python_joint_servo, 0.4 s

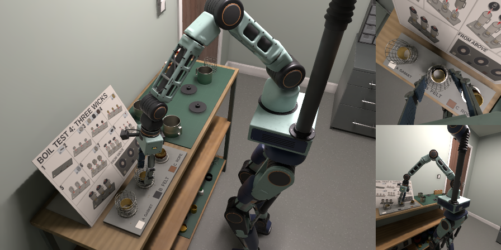R joints -38 40 13 101 -17 29 14, 404 414 75, 13 14 -98, 73 -68 0, 68. Torso joints 417. Base. Camera -32 1083 1004, 28 -69 -67, -93 -38 0
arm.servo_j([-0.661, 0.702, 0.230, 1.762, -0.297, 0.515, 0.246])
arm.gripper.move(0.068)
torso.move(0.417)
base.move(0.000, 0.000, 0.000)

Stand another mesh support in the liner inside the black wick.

arm.gripper.move(0.079)
